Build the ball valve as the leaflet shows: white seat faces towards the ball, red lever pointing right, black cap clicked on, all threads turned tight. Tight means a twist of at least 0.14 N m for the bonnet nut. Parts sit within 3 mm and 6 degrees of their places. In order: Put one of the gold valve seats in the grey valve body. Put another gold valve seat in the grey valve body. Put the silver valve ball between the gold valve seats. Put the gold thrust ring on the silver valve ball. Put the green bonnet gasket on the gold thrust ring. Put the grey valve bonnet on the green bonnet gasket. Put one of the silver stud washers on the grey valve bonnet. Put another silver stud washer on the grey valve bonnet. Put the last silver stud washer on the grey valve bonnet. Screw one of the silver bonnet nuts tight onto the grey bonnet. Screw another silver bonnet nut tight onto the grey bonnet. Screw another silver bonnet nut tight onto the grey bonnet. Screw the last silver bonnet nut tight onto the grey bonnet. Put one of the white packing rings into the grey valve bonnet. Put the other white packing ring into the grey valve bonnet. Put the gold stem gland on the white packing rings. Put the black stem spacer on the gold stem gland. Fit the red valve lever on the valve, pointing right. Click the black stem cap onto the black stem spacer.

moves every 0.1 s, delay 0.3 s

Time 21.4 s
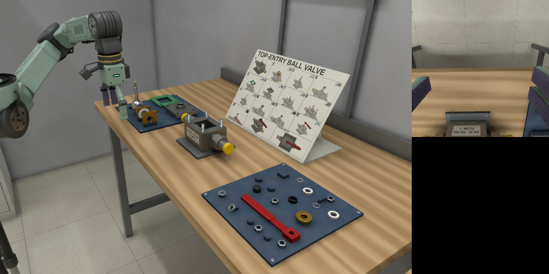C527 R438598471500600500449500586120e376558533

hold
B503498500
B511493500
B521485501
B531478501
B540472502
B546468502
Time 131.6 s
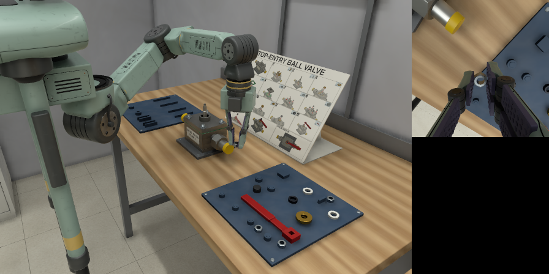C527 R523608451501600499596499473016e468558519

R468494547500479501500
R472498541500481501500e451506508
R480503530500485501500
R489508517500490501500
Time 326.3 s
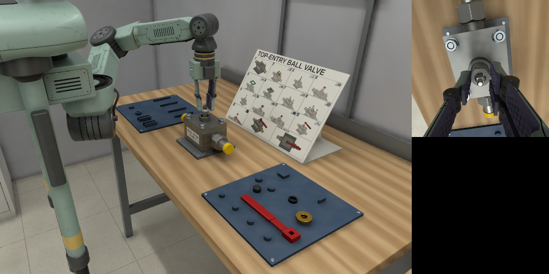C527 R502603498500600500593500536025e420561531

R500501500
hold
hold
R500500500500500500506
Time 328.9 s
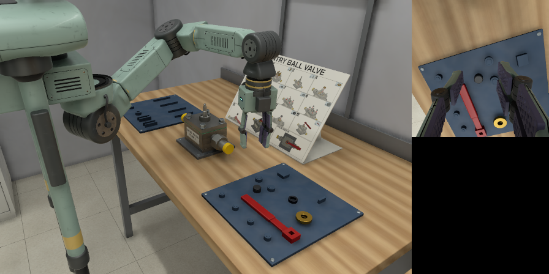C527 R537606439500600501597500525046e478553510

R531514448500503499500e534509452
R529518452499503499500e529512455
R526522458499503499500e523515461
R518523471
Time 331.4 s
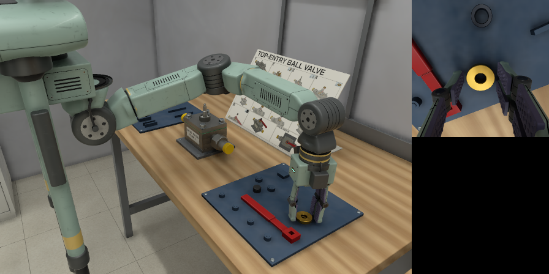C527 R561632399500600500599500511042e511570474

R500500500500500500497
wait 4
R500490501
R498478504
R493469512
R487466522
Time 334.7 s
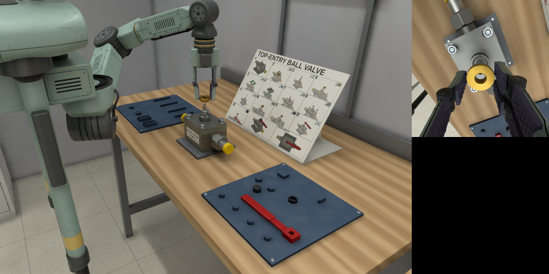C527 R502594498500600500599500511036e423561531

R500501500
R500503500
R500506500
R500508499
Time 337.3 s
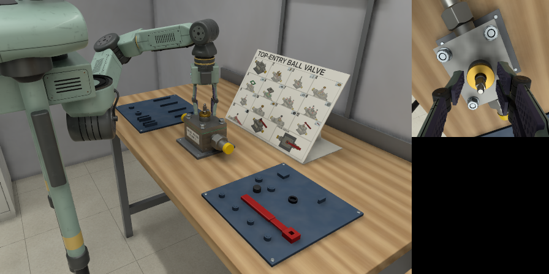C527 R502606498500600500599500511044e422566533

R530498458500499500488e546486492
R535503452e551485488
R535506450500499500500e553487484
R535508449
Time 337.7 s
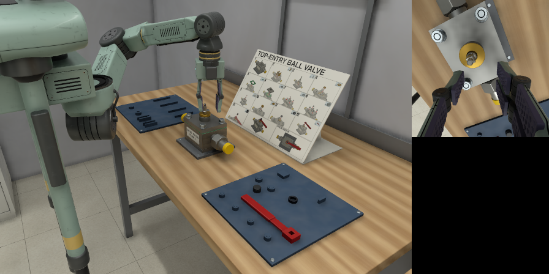C527 R508601489500600500599500511043e431561531

R536509448499499499500
R536510449e557506477
R535511450500499499500e558514475
R536513449e554510469
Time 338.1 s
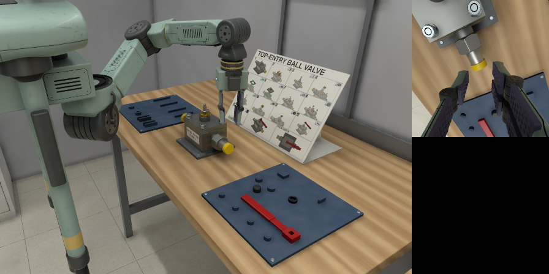C527 R523603468499600501599501513031e454555524

R535513449500499499500e547504465
R535515450
R534517452499499499500
R532521455499499499500
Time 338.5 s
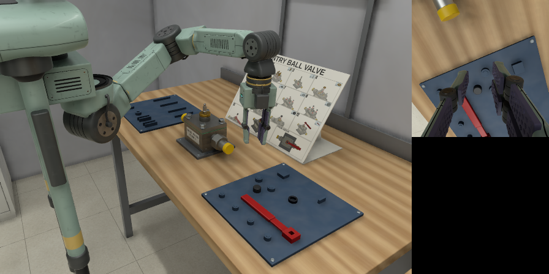C527 R538608446499600501599501514031e479557512

R528524462
R519525475500499499500
R511524486
R505520495
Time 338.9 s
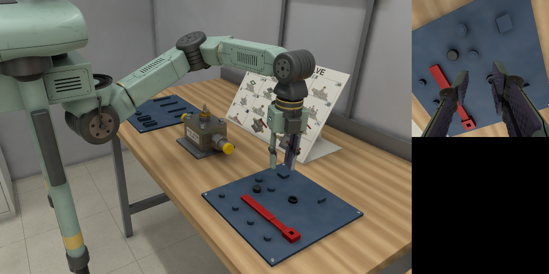C527 R553615425499600500599501515031e497560495

R502515499
R500509501
hold
hold
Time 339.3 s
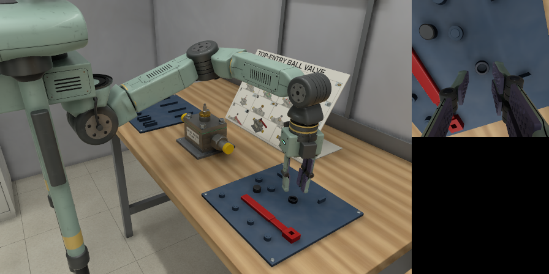C527 R559625417499600501599500516031e503564488

hold
R501505500500497500500
R501510501500495500500
R501511501500496500500
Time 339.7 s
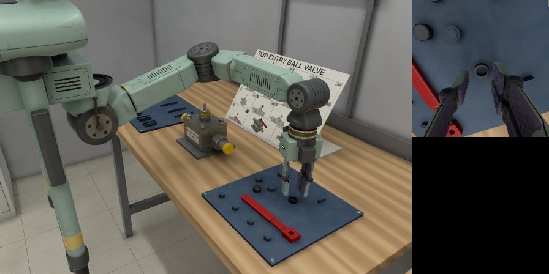C527 R559627417500600500599500516031e503565488

R500509500
R500508499
R500506500
hold
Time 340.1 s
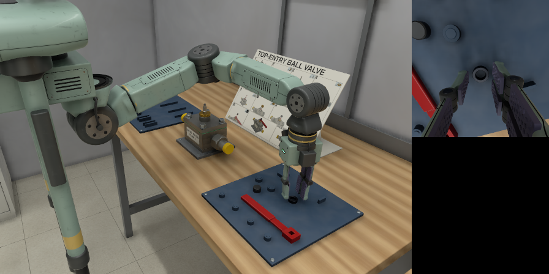C527 R559630417500600500598500521031e503567488

hold
R500500500500500500489
hold
hold
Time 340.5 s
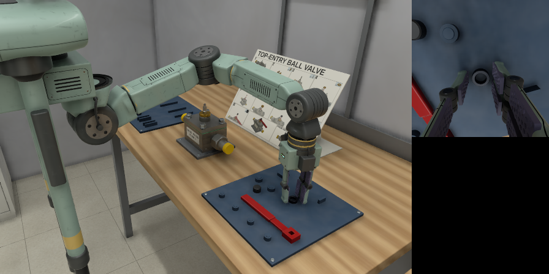C527 R559633417500600500598500521031e504568488

hold
hold
hold
hold
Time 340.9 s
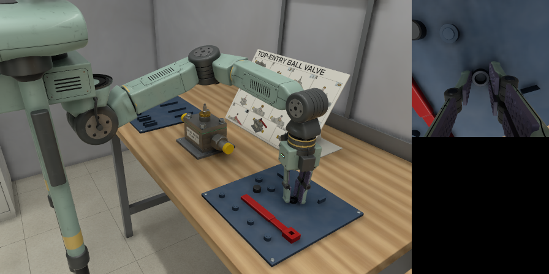C527 R559633417500600500598500521023e504568488

hold
R499489501e498499502
R497478503
R492470512
R485465522
R477466532
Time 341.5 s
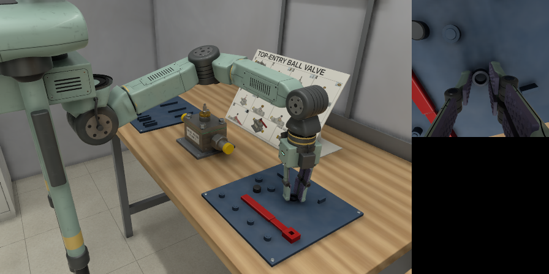C527 R559630418500600500598500521022e503568489

R472470540
R468473546
R466477548e458492538
R467479548e457497536
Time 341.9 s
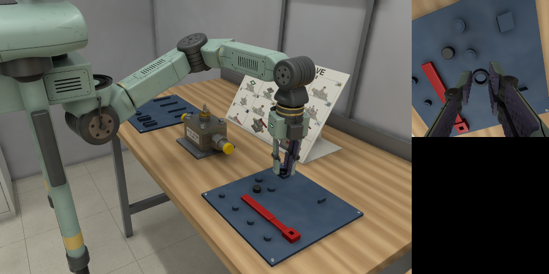C527 R551616429500600500598500521022e496560496

R466480548e455498533
R465480549e452499530
R466481548e452501526
R466482549e451503524
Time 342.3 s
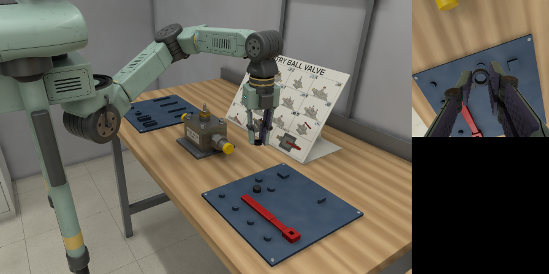C527 R537605449501600500598499521022e477556512

R466483549e451506521
R466485549e451508517
R466487549e452510514
R466489548e449502508
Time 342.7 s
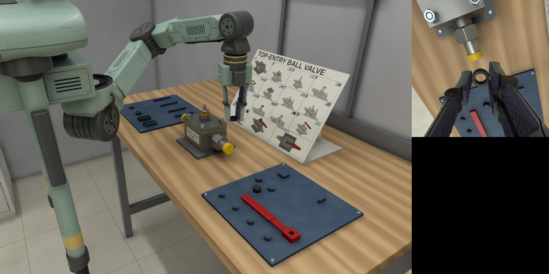C527 R521597470501600500598499521022e456556525

R469494543e450497503
R479501531e465500501
R488508518e482507502
R495511508
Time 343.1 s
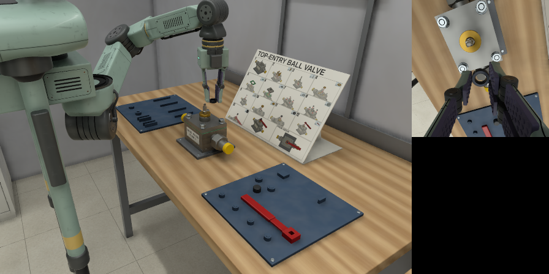C527 R507591491501600500598499521022e433559531

R499510502
R500506500
hold
hold
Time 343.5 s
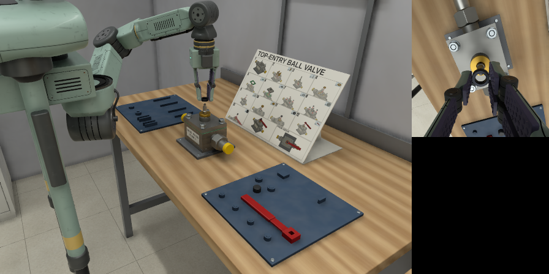C527 R502595498500600500598500521022e423561531

hold
R500502500
R500504500
R500506500
R500508500
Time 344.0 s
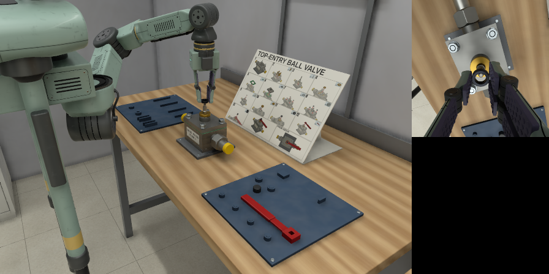C527 R502596498500600500598500521022e423562532

R500510500
R500511500
R500512500
R500512500
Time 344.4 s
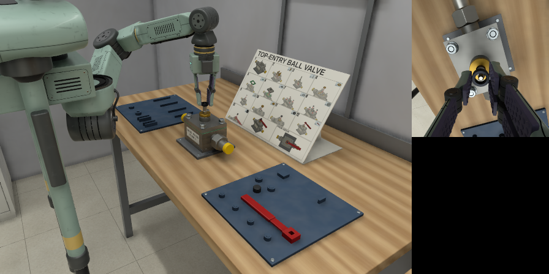C527 R502599498500600500598500521022e423563532

R500509500
R500505500
R500502500
R500501500
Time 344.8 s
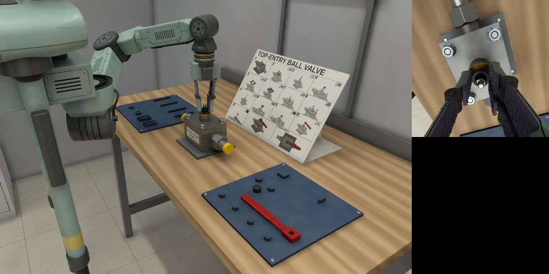C527 R502604498500600500598500521022e422565533

hold
hold
R500500500500500500507
hold
hold
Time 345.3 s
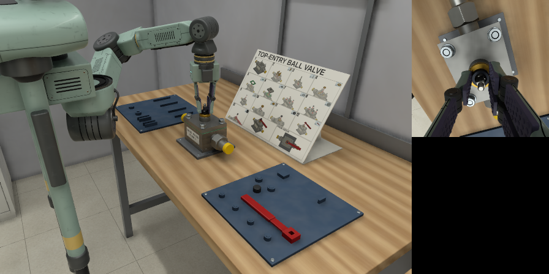C527 R502605498500600500598500521022e422566533

hold
hold
hold
R500493499500501500500
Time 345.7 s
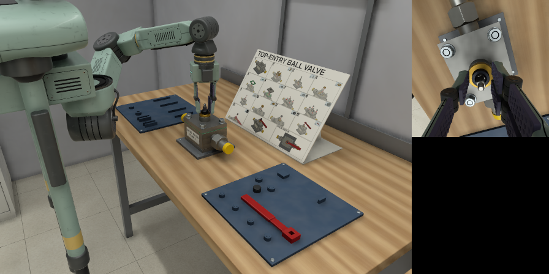C527 R502605498500600500598500521029e422566533

R500487498500503500507
R501486490500510500500
R503489479500518500500
R506493463500528500500e521486495
R508497450500535500500e531485494
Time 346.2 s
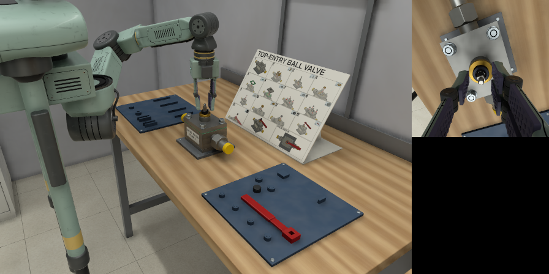C527 R502601497500600500598500518032e422564532

R512501442500538500500e546494494
R516504440500539500500e557500492
R519506442499537500500e559502488
R520506443499536500500e561503483
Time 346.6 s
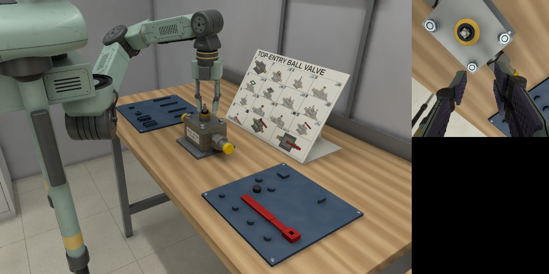C527 R505598479500600501596500473036e432560531

R523507443499537500500
R526508443499537500500
R526509445500536500500
R527509446500536499500
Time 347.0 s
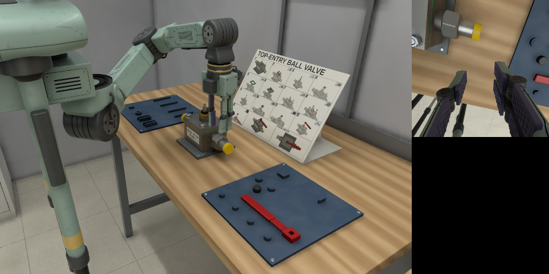C527 R513601454500600500567501425036e457560526

R528509447499536499500e550513461
R530510446499537499500e548515456
R530511447499537500500e542514454
R530512447499537499500e537513452
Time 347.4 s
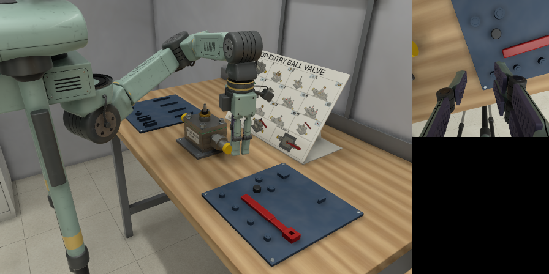C527 R525605430500600501517501402036e483561511

R530513447499537499500e533514450
R529515449500536499500
R528519452499536499500
R524523460499532499500
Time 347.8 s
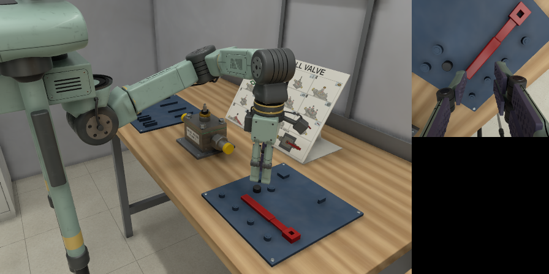C527 R537609406499600500462500408036e502567490

R517524475499524499500
R510523487499515499500
R505520496500508499500
R502515499
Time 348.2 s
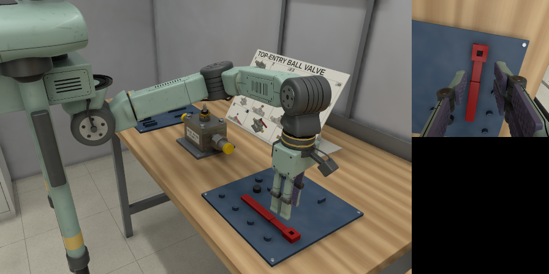C527 R548618387499600500422499438036e513573469

R500508500
hold
hold
hold
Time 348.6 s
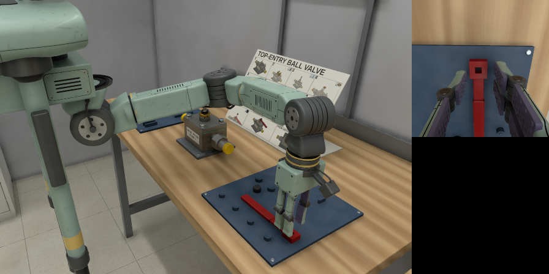C527 R550626385500600501415500447036e514578466

R502505501498500499500
R503510501497500498500
R502513501
R500512500
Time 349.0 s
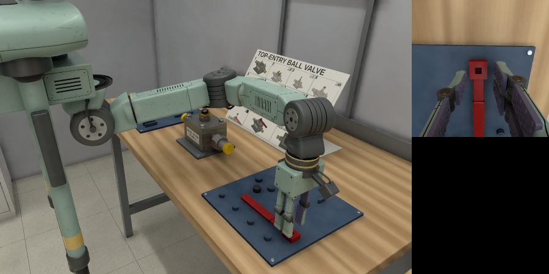C527 R550626385500600500415500447036e514578466

R500509499
R501507500
R500504500
hold
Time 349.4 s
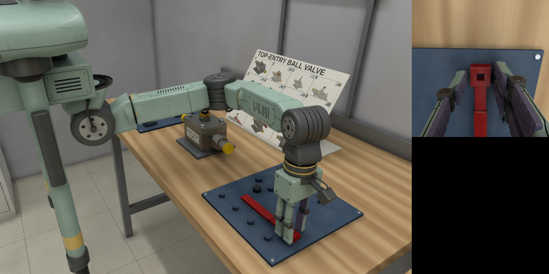C527 R550631385502600498415500447036e514581469

R500500500
R500500500500500500463
hold
R500500500
hold
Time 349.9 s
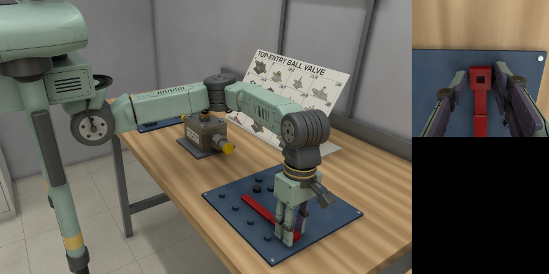C527 R550633385502600498416500447036e514582469

hold
hold
hold
hold
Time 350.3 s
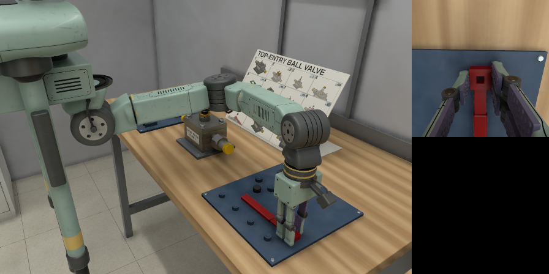C527 R550633385502600498416500446028e514582469

hold
hold
R500492500500499500500
R499483501500498500500
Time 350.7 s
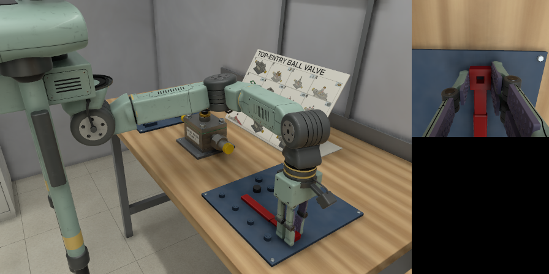C527 R550633385502600498416500446028e514582469

R497474507500492500500
R495470514500485500500
R490469525501476501500
R484471536501468501500e487485530
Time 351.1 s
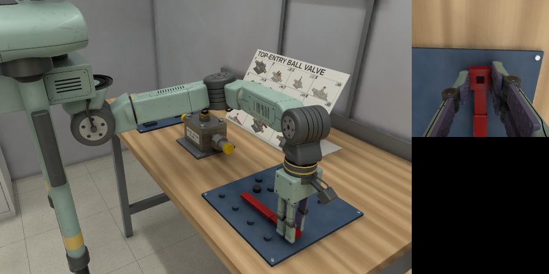C527 R550629385502600498416500445027e514580469

R481474544500464501500
R480478548500463501500
R479482549501463501500
R478483550501463502500
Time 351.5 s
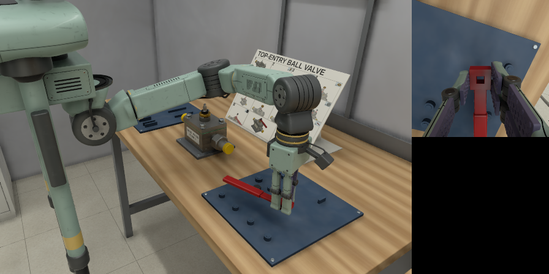C527 R546617395503600498440500420027e510573478

R479484551501463502500
R479485550501464502500
R479486549500464501500
R478485551500463501500e457490535
